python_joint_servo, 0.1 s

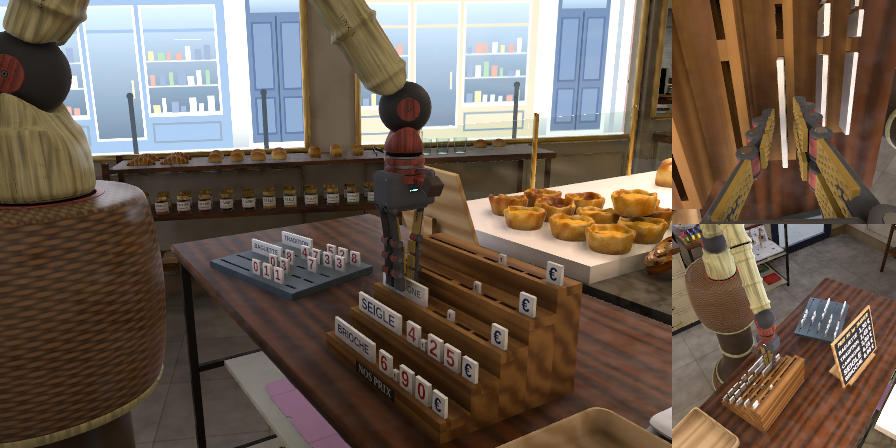R joints 34 27 37 83 0 33 -116, 515 -329 138, 0 0 -100, -99 13 0, 21. Torso joints 372. Base. Camera -116 -1021 473, 56 79 -25, 81 -58 -2
arm.servo_j([0.596, 0.466, 0.654, 1.445, -0.003, 0.571, -2.033])
arm.gripper.move(0.021)
torso.move(0.372)
base.move(0.000, 0.000, 0.000)

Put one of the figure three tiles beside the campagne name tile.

arm.servo_j([0.592, 0.422, 0.639, 1.468, -0.003, 0.608, -2.028])
